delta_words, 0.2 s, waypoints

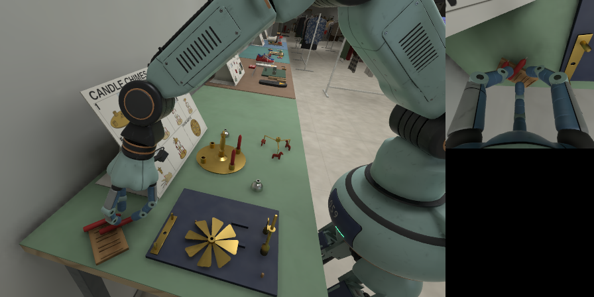R -180 378 299, -25 95 -19, 60 0 -80, 26, tips 0 -21 147, 18 10 147, -18 10 147. Base. Camera 423, 4 55 84, 100 -8 0

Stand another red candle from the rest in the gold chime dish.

R down 3t500501500i500500500m500500500 B500500500
